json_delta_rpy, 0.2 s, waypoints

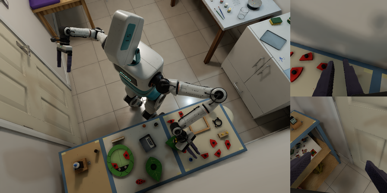R 368 -429 233, 68 34 -65, 12 -93 -36, 128. L 193 649 128, 0 75 -66, 100 0 1, 21. Base. Camera 458 495 1339, -26 -28 -92, -67 74 -3

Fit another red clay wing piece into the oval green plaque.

{"right": {"position": {"x": 0.2, "y": 0.0, "z": 0.2}}, "left": {"position": {"x": -52.9, "y": -2.0, "z": -15.0}, "rotation": {"roll": 0.2, "pitch": 0.2, "yaw": 9.5}}}
